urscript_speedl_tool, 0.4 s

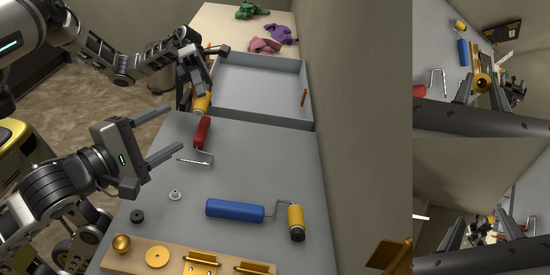R -43 330 455, 72 -6 69, 33 91 -26, 60. L 19 374 646, 23 28 -93, -39 -85 -35, 30. Base. Camera 1395, 4 60 80, 100 -7 0

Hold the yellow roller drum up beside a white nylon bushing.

speedl(in_tool([-0.148, 0.022, 0.069, 0.17, -0.07, 0.61]), a=5) # right
rq_move(126) # right
speedl(in_tool([-0.062, 0.076, 0.012, -0.60, 0.11, -0.19]), a=5) # left
rq_move(254) # left
set_base([0.000, 0.000, 0.000])
